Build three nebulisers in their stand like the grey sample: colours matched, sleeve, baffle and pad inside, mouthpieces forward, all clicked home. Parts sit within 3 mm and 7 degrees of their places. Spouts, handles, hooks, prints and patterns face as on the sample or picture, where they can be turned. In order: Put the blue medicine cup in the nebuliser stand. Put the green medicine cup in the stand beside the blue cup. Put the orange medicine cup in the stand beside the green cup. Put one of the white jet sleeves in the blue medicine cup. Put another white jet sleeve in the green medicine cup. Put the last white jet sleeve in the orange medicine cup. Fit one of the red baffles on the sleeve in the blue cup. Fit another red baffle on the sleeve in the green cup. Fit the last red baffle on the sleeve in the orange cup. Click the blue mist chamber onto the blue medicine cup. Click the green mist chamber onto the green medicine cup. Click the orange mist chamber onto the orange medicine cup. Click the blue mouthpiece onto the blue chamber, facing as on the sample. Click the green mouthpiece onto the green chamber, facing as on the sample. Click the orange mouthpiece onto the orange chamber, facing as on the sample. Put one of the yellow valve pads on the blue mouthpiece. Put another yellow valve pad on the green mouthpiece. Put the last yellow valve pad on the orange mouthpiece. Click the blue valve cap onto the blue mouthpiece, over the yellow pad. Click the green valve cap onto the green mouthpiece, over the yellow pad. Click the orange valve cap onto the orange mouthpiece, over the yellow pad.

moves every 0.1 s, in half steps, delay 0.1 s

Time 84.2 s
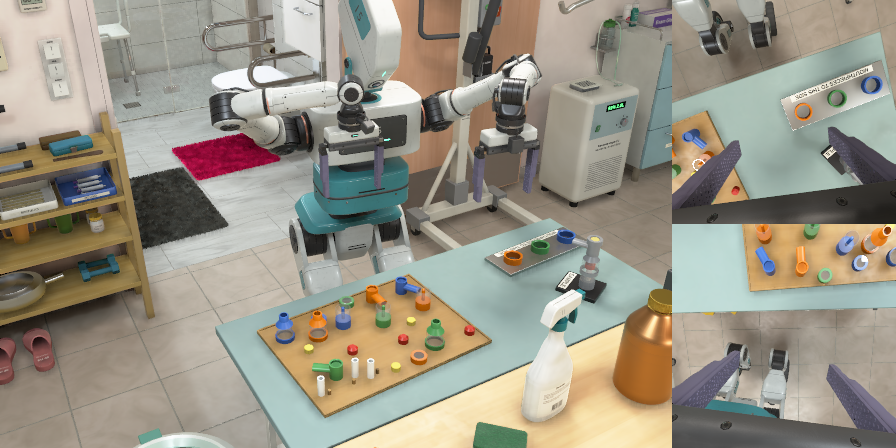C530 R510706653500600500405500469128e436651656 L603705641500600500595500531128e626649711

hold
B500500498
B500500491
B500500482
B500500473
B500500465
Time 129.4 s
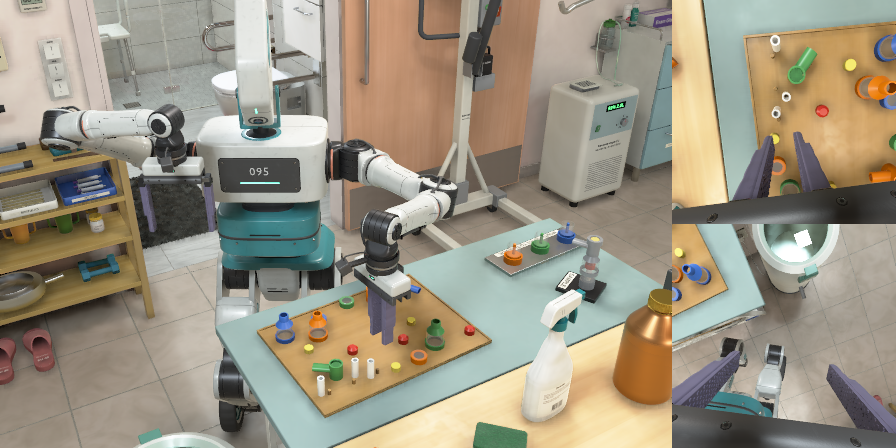C530 R410706609500600500400500504128e341653636 L521737543501600501445500584029e557688607

L480506475498508501500
L491502489
L498500497500502500500
hold
hold
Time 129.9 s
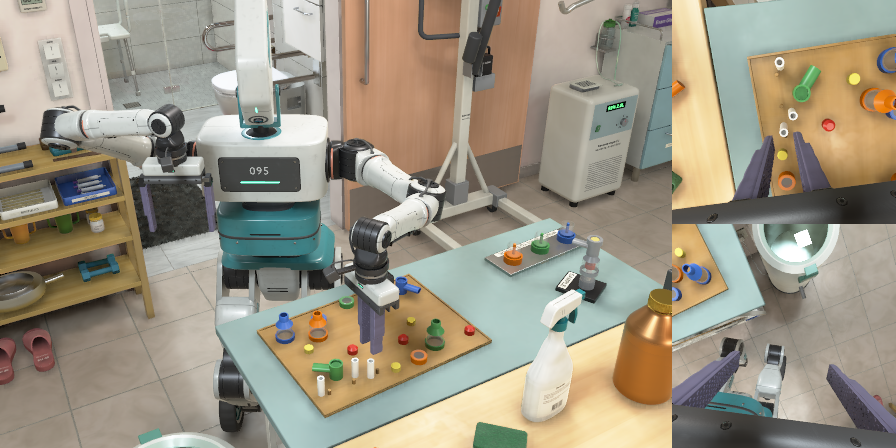C530 R410706609500600500400500504128e341652636 L516738538500600500449500586029e550688603

L500516500
L500534500
L500546500
L500546500
L500536500
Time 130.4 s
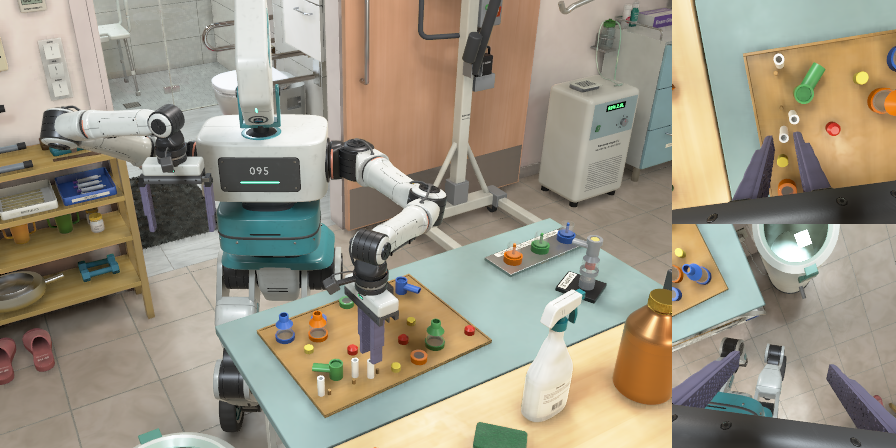C530 R410706609500600500400500504128e341652636 L516745538501600500449500586029e550690603

L501522502
L500510500498500501500
hold
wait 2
L500498500500500500481
hold
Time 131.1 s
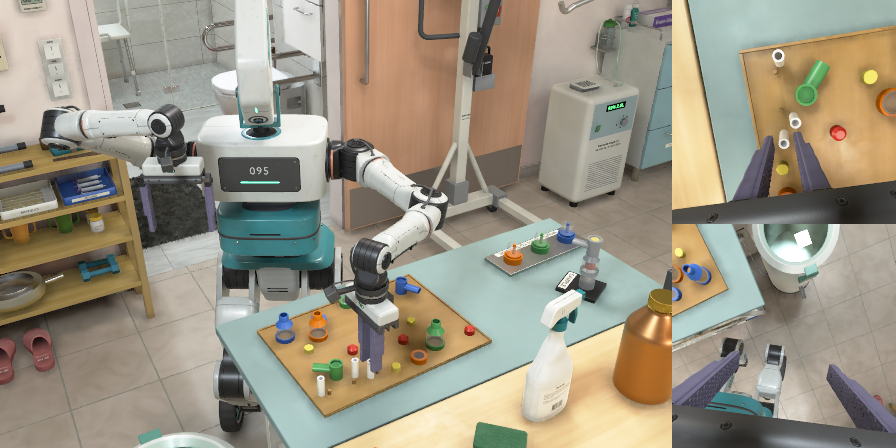C530 R410706609500600500400500504128e341652636 L516749538500600500449500586029e552693604

L500500500
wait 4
L500500500500500500496
hold
hold
L500482500
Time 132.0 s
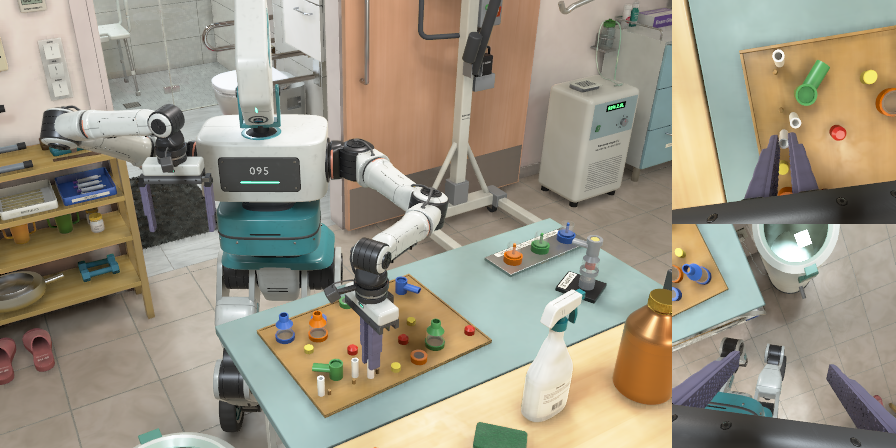C530 R410706609500600500400500504128e341652636 L516749538500600500449500586013e552693604

L500460500
L501432502
L507412507
L529420527e523456518
L554440549e553454540
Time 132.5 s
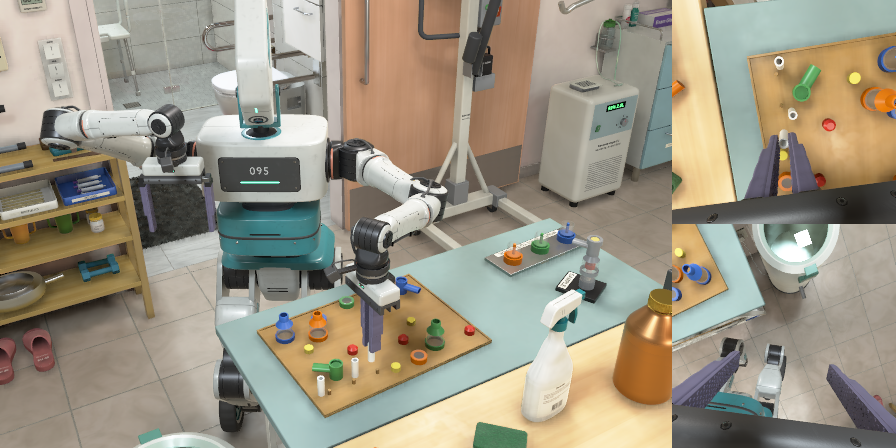C530 R410706609500600500400500504128e341652636 L517735539500600499449500586013e551687603

L569468565e574468557
L574488572
L576498572503500501500
L576500572
L576500572
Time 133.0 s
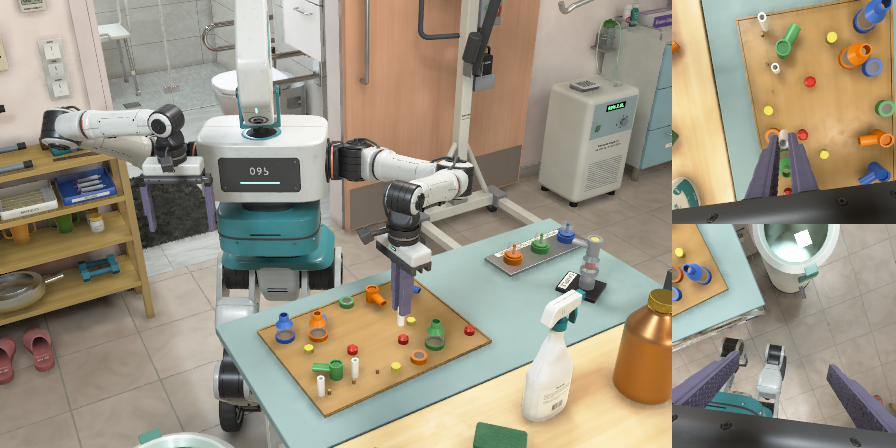C530 R410706609500600500400500504128e341653636 L535727556500600499449501586013e570681619

L576500572
L576500572
L575500571
L575500571
L576500572
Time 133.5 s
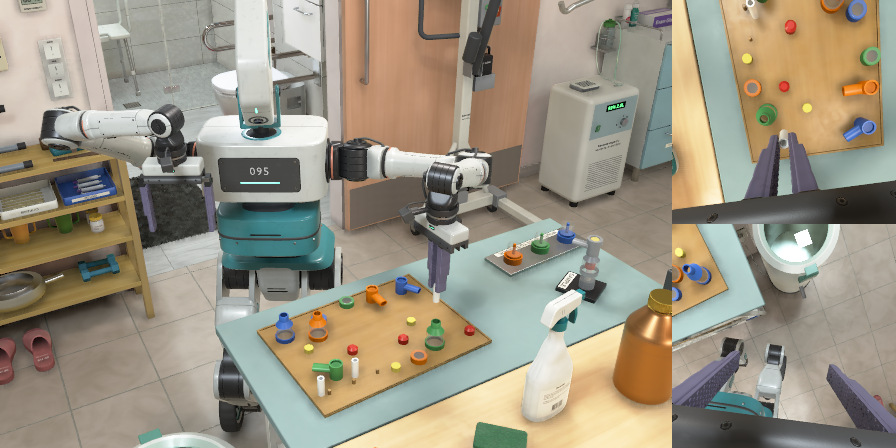C530 R410706609500600500400500504128e341653636 L557727576500600499449501586013e585686641

L576500572
L575500571
L575500571
L576500572
Re500498500 L575500571e502506574
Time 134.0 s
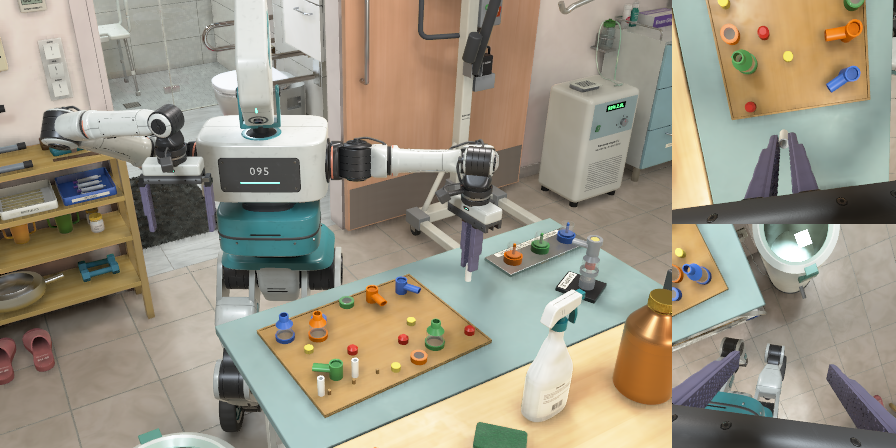C530 R410706609500600500400500504128e341653636 L578727596500600500449500586013e591691663

L575502571e498502572
L576500572e493498568
Re501498502 L576500572e492488569
L576502572e487476570
L575500571e485466562
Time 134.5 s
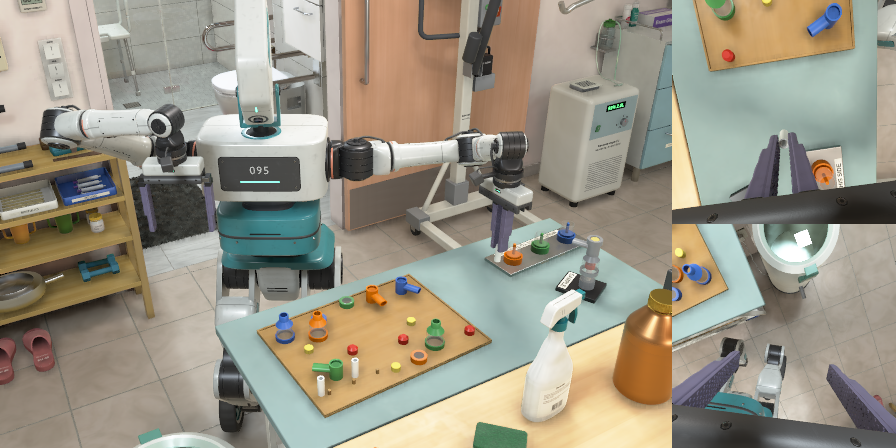C530 R410706609500600500400500504128e341652636 L600727616500600500449500586013e590691684

L575500571e481456557
L575500571e476448553
L575498571e474440542
L575498571e478444528
L577498570e484460515
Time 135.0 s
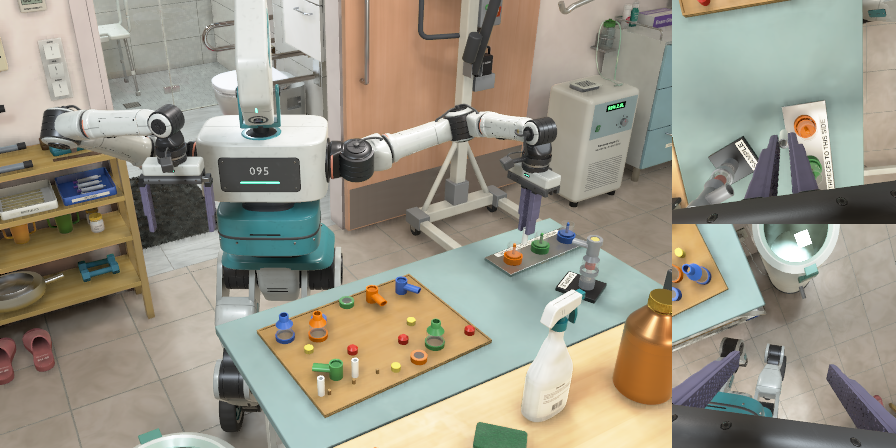C530 R410706609500600500400500504128e341652636 L621727636500600500449500586013e584678699

L578500571
L576502572
L575502571
L575502571
L574506569
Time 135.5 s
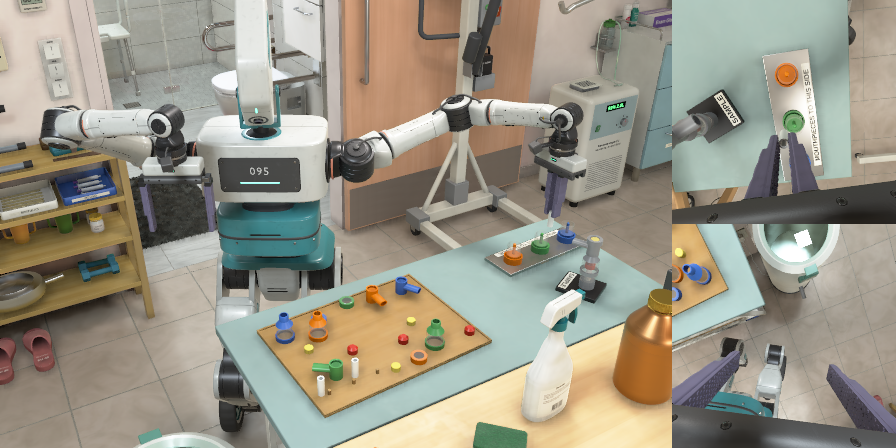C530 R410706609500600500400500504128e341652636 L643727656499600499449500586013e583673700

L564512561
L551518548
L533522529
L517522513
hold
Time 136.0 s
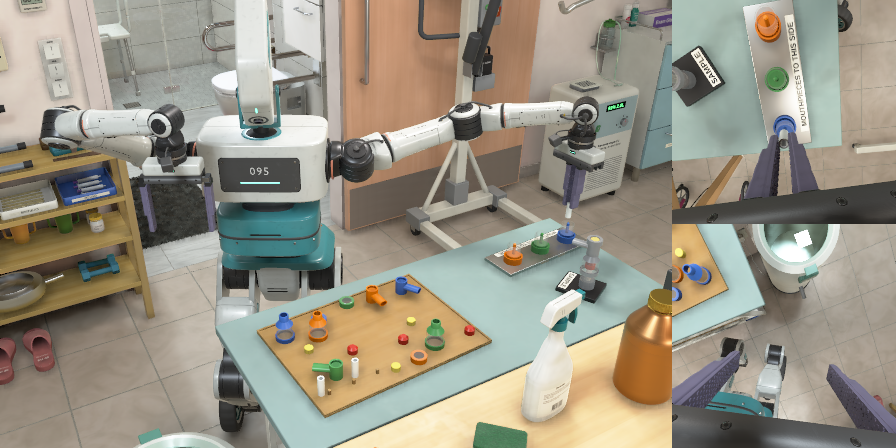C530 R410706609500600500400500504128e341652636 L658730671500600500449500586013e587676690

L500504500
hold
hold
L500506500
L500514500
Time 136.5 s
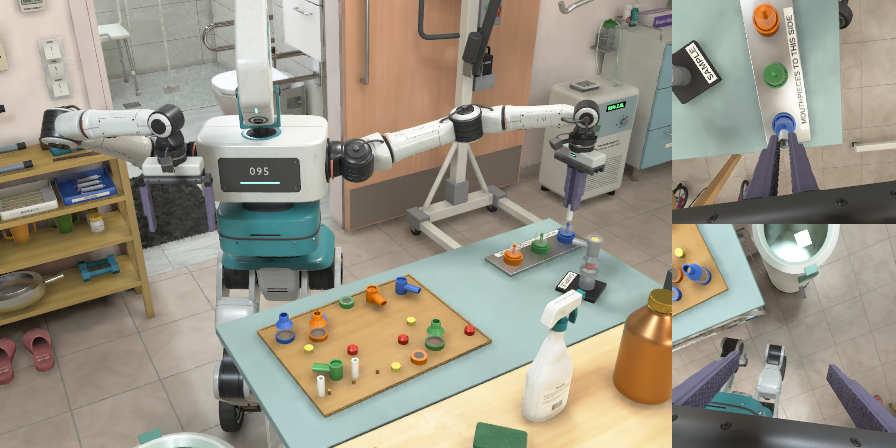C530 R410706609500600500400500504128e341652636 L659732671500600500449500586013e587676690

L499520498
L499524498
L500524500
L500524500
L500524500
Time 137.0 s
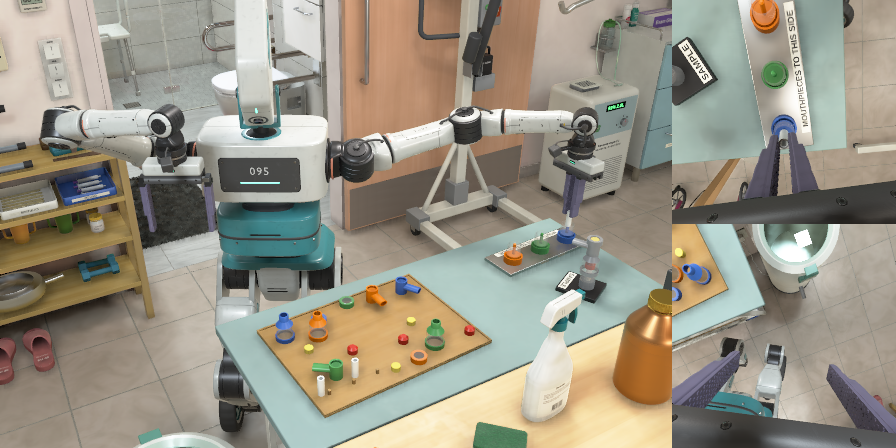C530 R410706609500600500400500504128e341652636 L659737671500600500449500586013e587678692

L500522500
L500518500
L500512500
hold
hold
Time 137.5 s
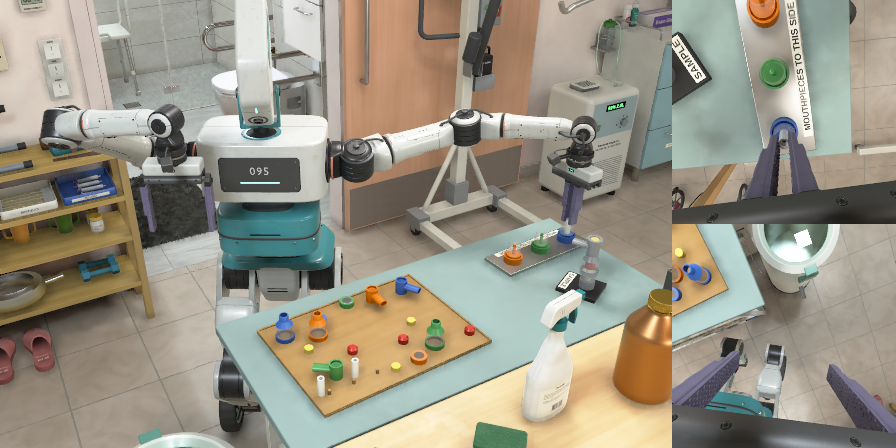C530 R410706609500600500400500504128e341652636 L659742671500600500449500586013e587680693

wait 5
L500502500500500500511
hold
hold
hold
hold
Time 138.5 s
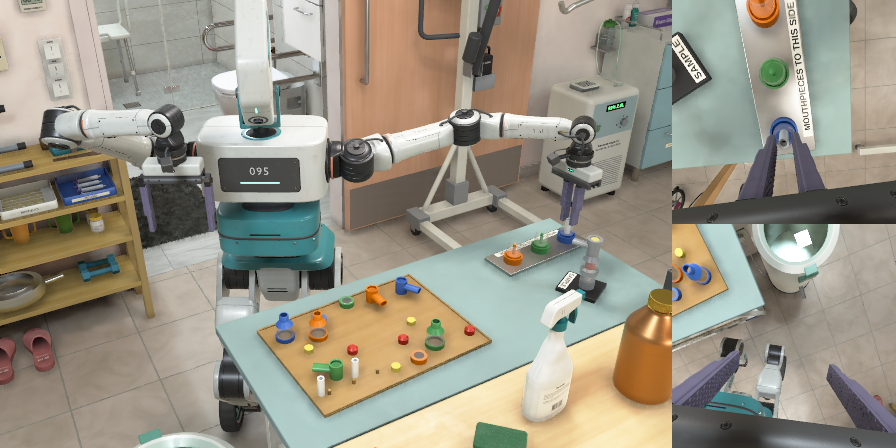C530 R410706609500600500400500504128e341652636 L659743671500600500449500586024e587680693

hold
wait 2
L500482500
L494462494500500500504
L473450477
L451448455
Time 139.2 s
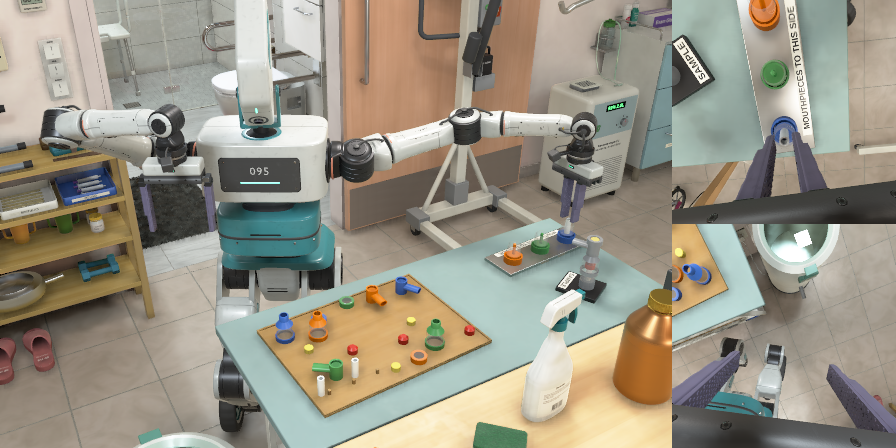C530 R410706609500600500400500504128e341652636 L658739671500600500449500586024e587679693

L432464441
L422488433
L419502428
L418504426e495504515
L419504428e499504506
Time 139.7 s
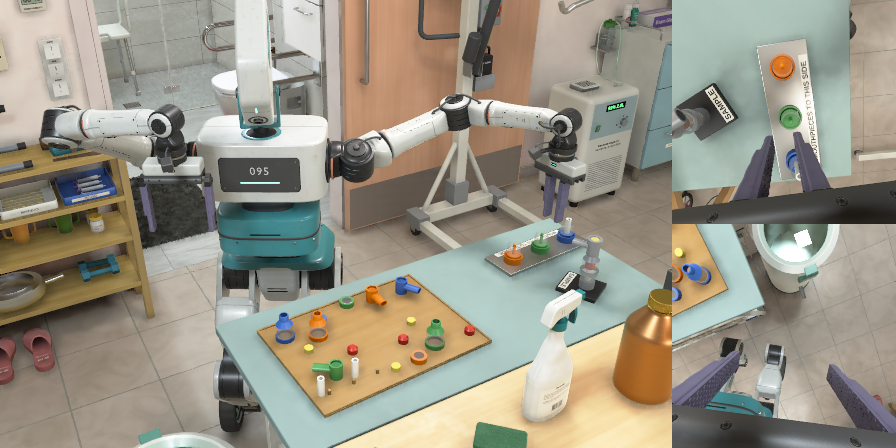C530 R410706609500600500400500504128e341652636 L640731655501600500449500586028e582672702

L419506428
L418506426
L419504428
L421504427
L419506428
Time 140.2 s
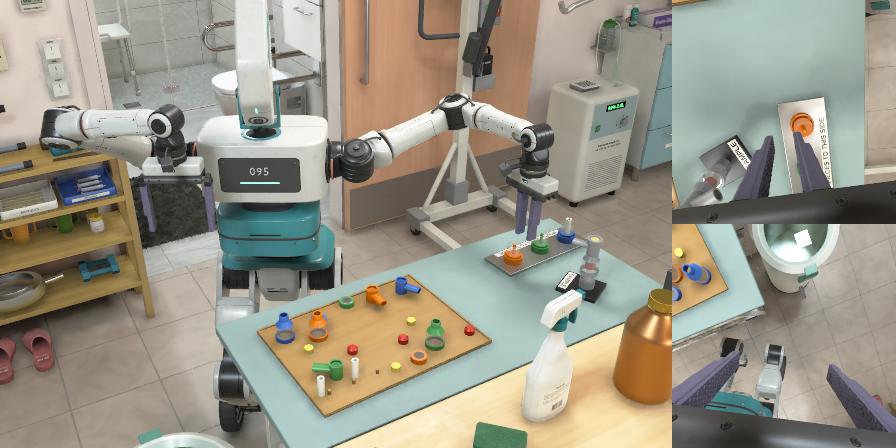C530 R410706609500600500400500504128e341652636 L617732635501600500449500586028e582672701

L419506428e519514459
L419504428e521518451
L419504428e521522444
L420504430
L422504429
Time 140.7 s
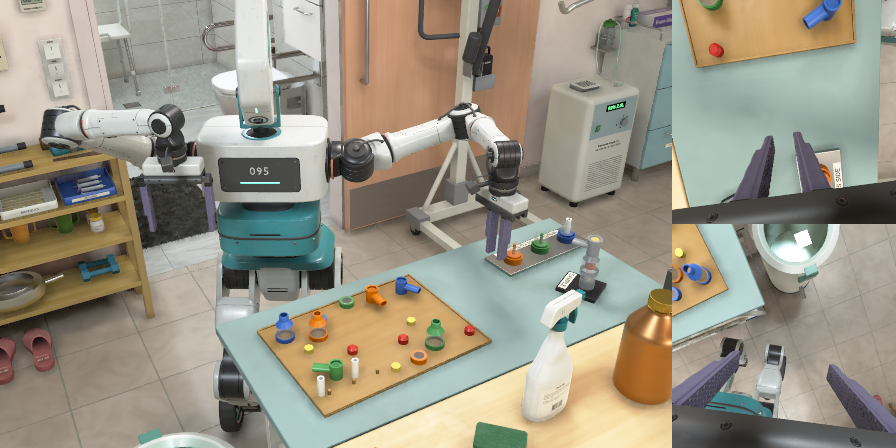C530 R410706609500600500400500504128e341652636 L595733615501600500449500586028e587676689

L420506430
L420506430
L420504430
L421504427
L421504427
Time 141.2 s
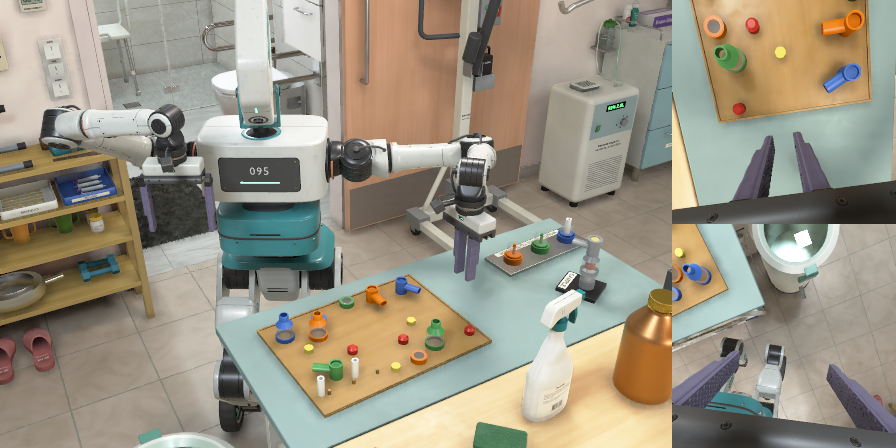C530 R410706609500600500400500504128e341652636 L572735595500600500449500586028e591690664

L419504428e468542390
L419504428e464512402
L420504430e460502410
L419506431e455498417
L420506430e456482426
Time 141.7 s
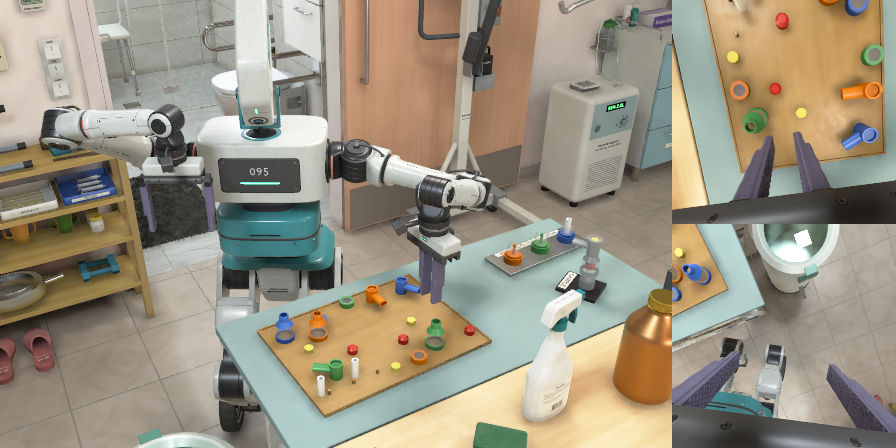C530 R410706609500600500400500504128e341652636 L550736575501600500449500586028e582700635

L419506428e455468432
L419504428e447464431
Re502498499 L419502428e442460437
Re500498500 L422504429e434466440
L423504430e429480443
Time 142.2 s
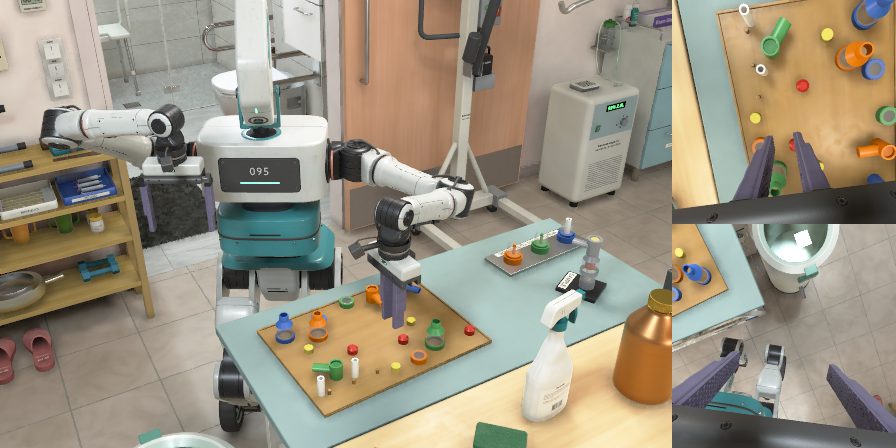C530 R410706609500600500400500504128e341652636 L527737555501600501449500586028e566692614

L430504438
L441504447
L459504462
L476504477
L489502490
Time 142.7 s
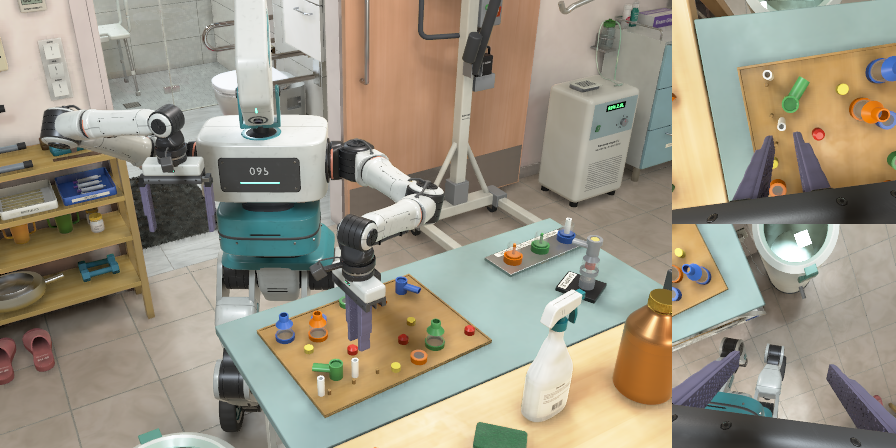C530 R410706609500600500400500504128e341652636 L509738540501600500449500586028e548688602

hold
hold
hold
hold
L500516500
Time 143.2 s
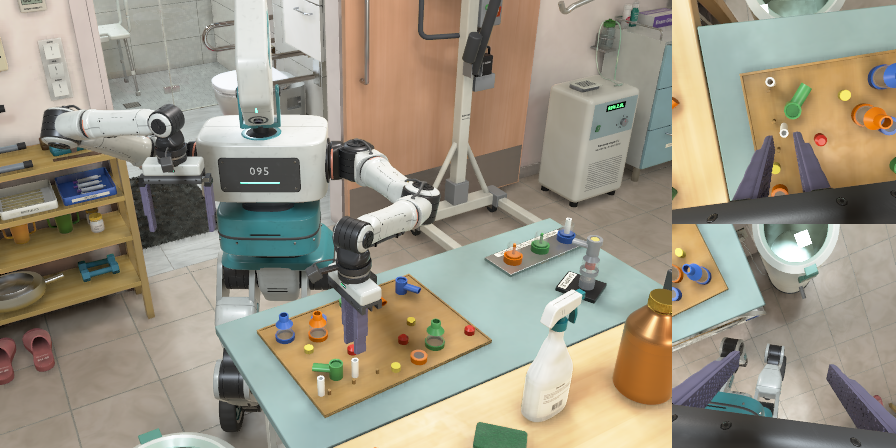C530 R410706609500600500400500504128e341652636 L508738539500600500449500586028e546688601

L500532500
L502544499
L500546500
L500536500
L500522500
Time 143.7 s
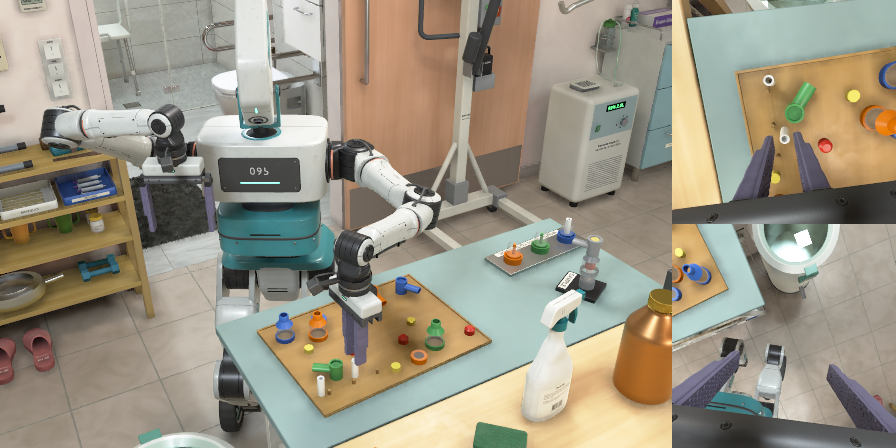C530 R410706609500600500400500504128e341652636 L508747539500600500449500586028e547692601

hold
hold
L500500500
hold
L500500500500500500481
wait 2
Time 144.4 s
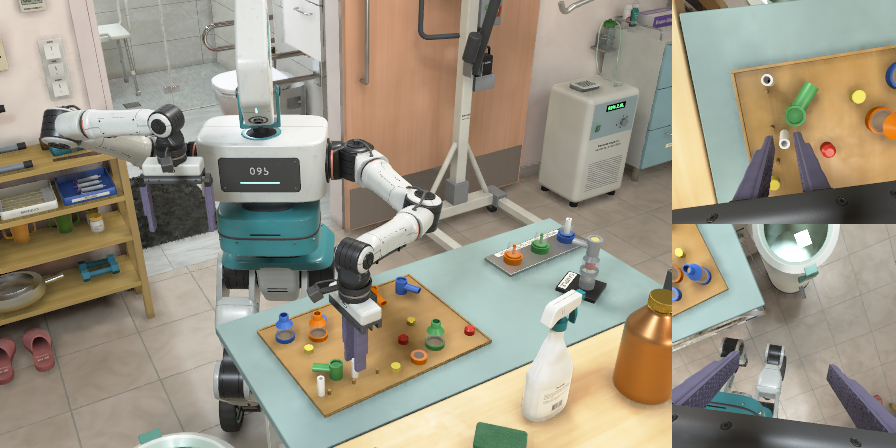C530 R410706609500600500400500504128e341652636 L508749539500600500449500586028e548694602

hold
hold
hold
L500482500
L506460506
L525444525
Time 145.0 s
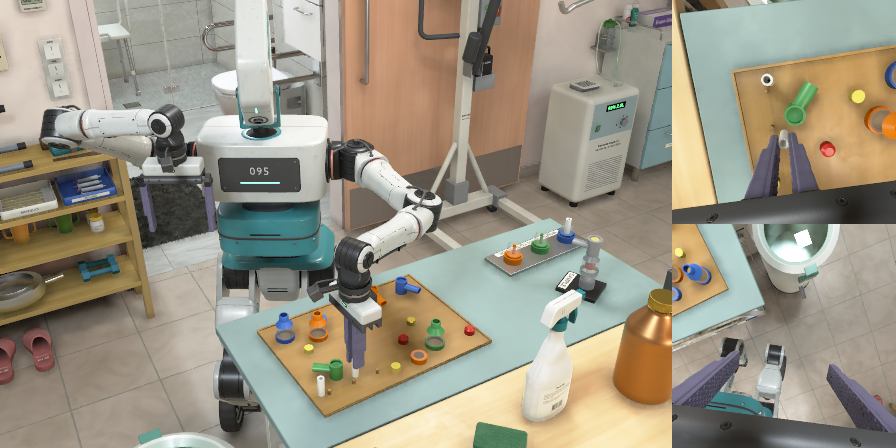C530 R410706609500600500400500504128e341652636 L508748539500600500449500586014e548693601

L548442546
L566458560e573480549
L574478569e582484562
L578490576e579494569
L581494576
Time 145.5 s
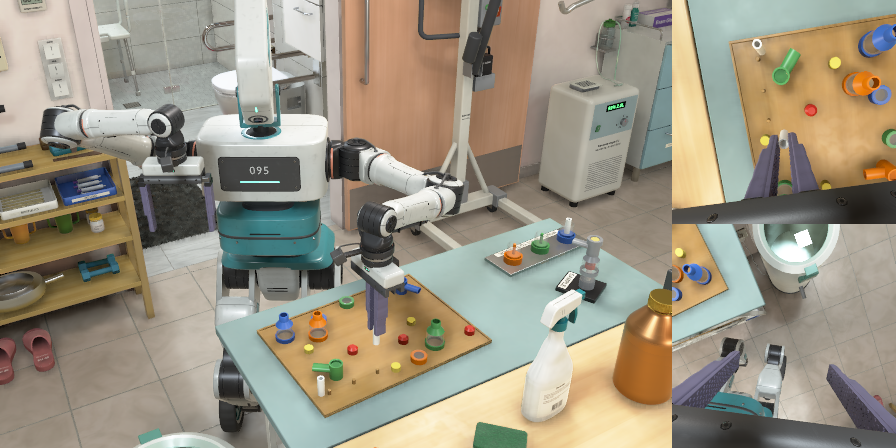C530 R410706609500600500400500504128e341652636 L522736551500600499449501586014e563687612

L580496575
L578494576503500501500
L580494575
L579494573
L579496573
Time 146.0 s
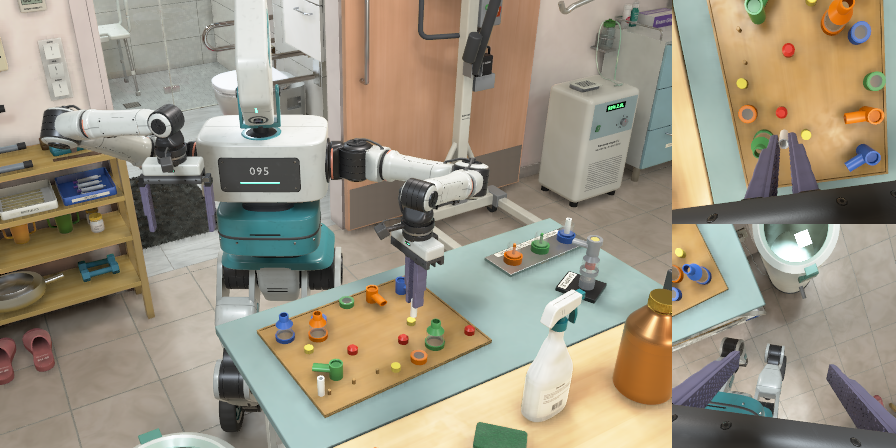C530 R410706609500600500400500504128e341652636 L544734572500600499449501586014e582689634

L579496573
L578494576
L578494576
L579494573
L578492571
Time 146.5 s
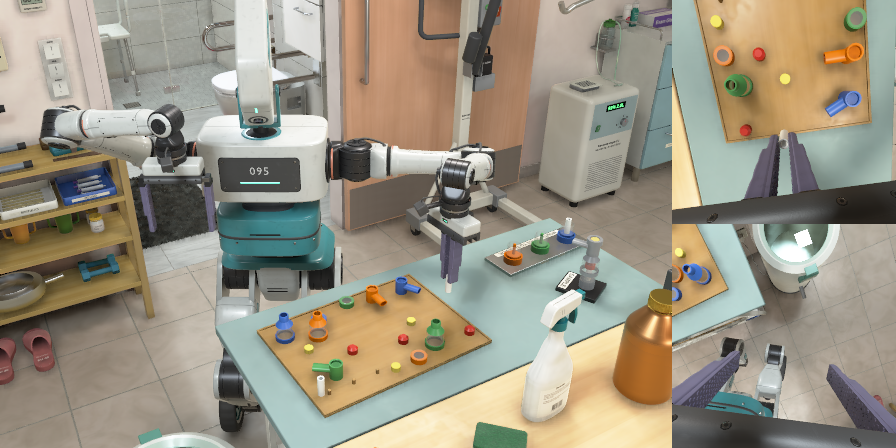C530 R410706609500600500400500504128e341652636 L567732593500600499449500586014e590691660

L579492573
L579494573
L579496573
Re502500499 L577496574e487484577
L577494574e481466576
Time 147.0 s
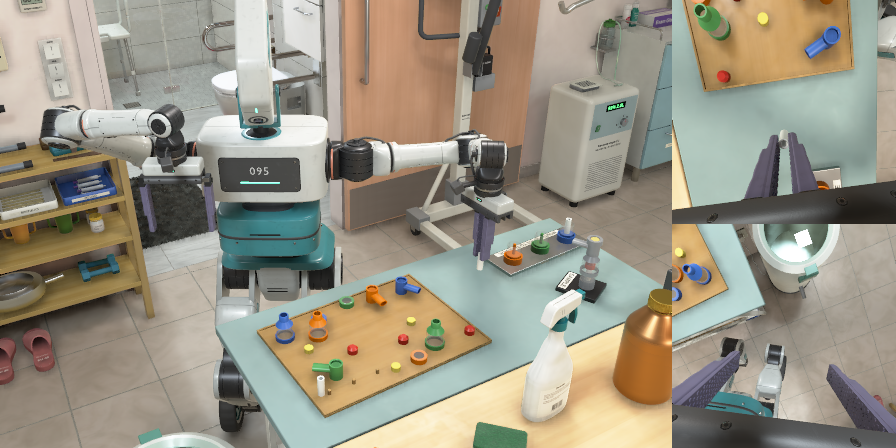C530 R410706609500600500400500504128e341652636 L589731613500600499449500586014e590692683

L579492573e477454569
L579492573e473446562
L579494573e471442551
L579494573e471440540
L579492573e474454530
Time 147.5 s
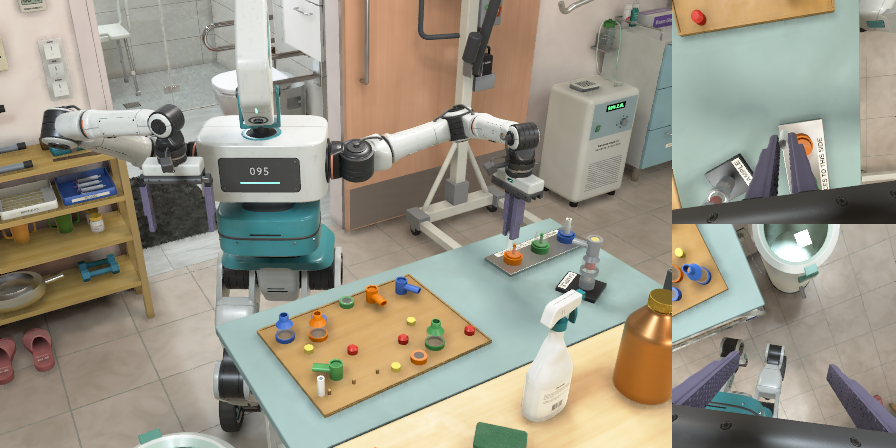C530 R410706609500600500400500504128e341652636 L611729634499600500449500586013e583679702

L579494573
L576498572
L568506563
L556514552
L535518533
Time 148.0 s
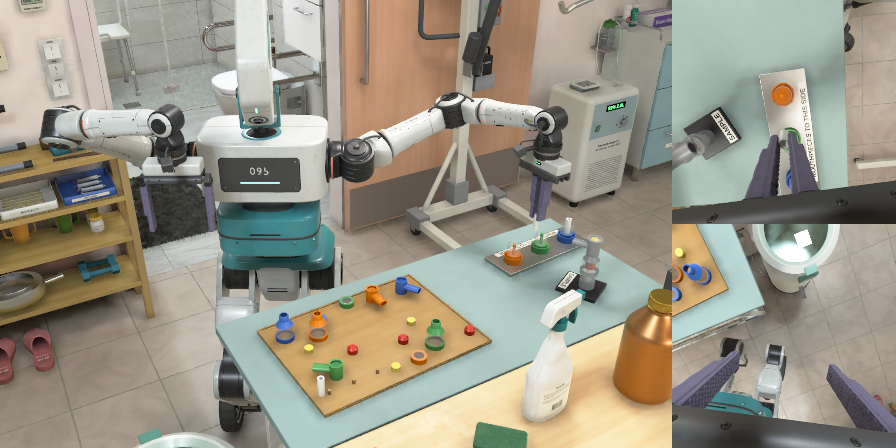C530 R410706609500600500400500504128e341652636 L632728654499600499449500586013e580673706

L517520515
L506512506
hold
hold
L500506500
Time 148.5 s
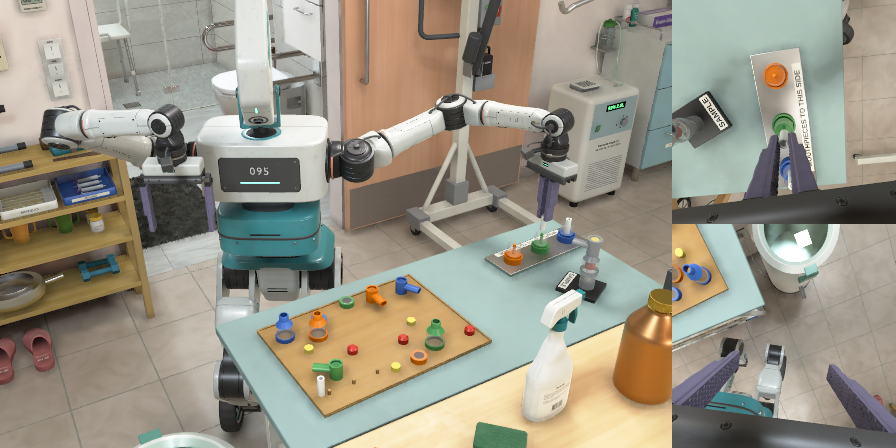C530 R410706609500600500400500504128e341652636 L637732658500600500449500586013e580674706

L500514500
L500520500
L500522500
L500524500
L502526499
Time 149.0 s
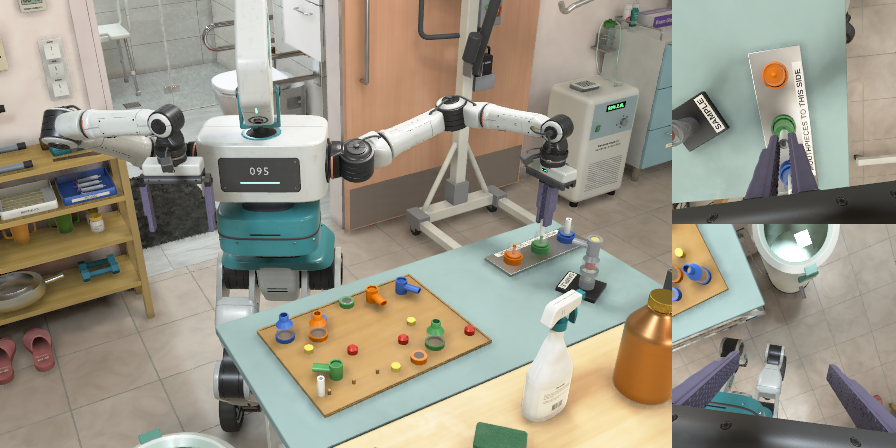C530 R410706609500600500400500504128e341652636 L637736658500600500449500586013e580675707

L500524500
L500522500
L500516500
L499510498
L500506500
